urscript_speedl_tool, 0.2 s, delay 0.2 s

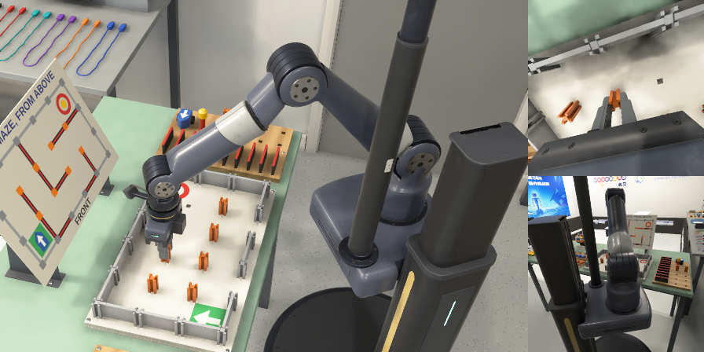R -143 1130 951, 0 100 0, 21 0 98, 17. Base. Camera 1168, 5 68 73, 100 -7 0

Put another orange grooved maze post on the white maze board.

speedl(in_tool([0.000, 0.000, 0.000, 0.00, 0.00, 0.00]), a=5)
rq_move(182)
set_base([0.000, 0.000, 0.00])
